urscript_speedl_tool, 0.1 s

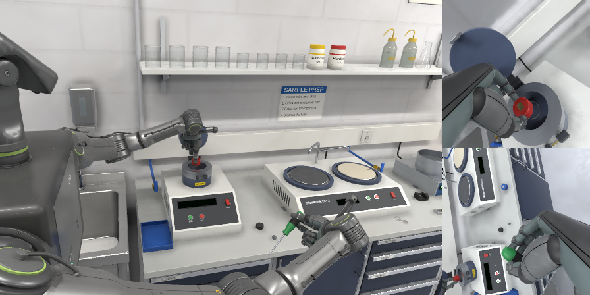R 276 597 889, -63 15 77, 55 78 30, 19, tips 18 36 148, 28 72 150, 7 73 149, -12 51 67, -26 50 60. L -89 629 1400, 0 100 1, 11 1 -99, 18, tips 18 -32 148, 18 -84 149, 8 -53 75, -12 -51 68, -26 -50 61. Camera 902, 2 38 93, 100 -5 0

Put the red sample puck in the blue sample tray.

speedl(in_tool([0.003, 0.005, 0.003, 0.00, 0.00, 0.00]), a=5) # right
rq_move(246) # right
set_thumb([0.000, 0.000, 0.000]) # right
set_index([0.000, 0.000, 0.000]) # right
set_middle([0.000, 0.000, 0.000]) # right
set_ring([0.000, 0.000, 0.000]) # right
set_little([0.000, 0.000, 0.000]) # right
speedl(in_tool([0.001, 0.005, -0.009, 0.00, 0.00, 0.00]), a=5) # left
rq_move(248) # left
set_thumb([0.000, 0.000, 0.000]) # left
set_index([0.000, 0.000, 0.000]) # left
set_middle([0.000, 0.000, 0.000]) # left
set_ring([0.000, 0.000, 0.000]) # left
set_little([0.000, 0.000, 0.000]) # left
